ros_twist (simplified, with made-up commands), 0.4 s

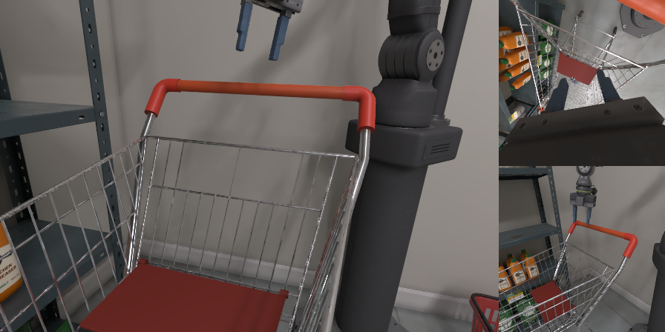R 462 -20 1006, 18 -4 -98, -97 17 -19, 56. Camera 749 436 955, -50 -81 -31, -86 51 3

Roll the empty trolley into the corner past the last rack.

twist: {linear: {x: -0.116, y: -0.167, z: 0.002}, angular: {x: -0.64, y: 0.34, z: 1.39}}
gripper: {position: 0.056}
